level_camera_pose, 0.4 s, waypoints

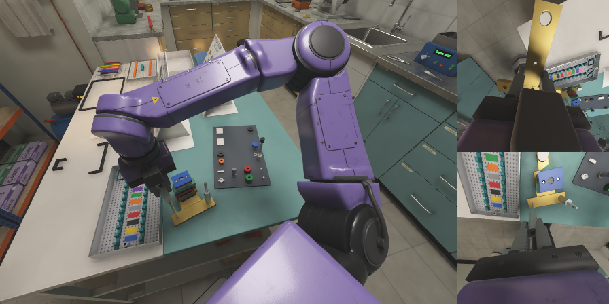R -164 394 227, 1 100 0, 86 -1 50, 18. L -546 284 78, 0 100 0, 33 0 94, 34. Base. Head -40 49. Camera 600, 0 75 66, 100 0 0
R459598307501600500586499550018 L363571269500600500533500594034 B500500500 E500500

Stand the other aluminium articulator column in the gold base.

R459617307500600500586500550013 L364571269500600500533500594026
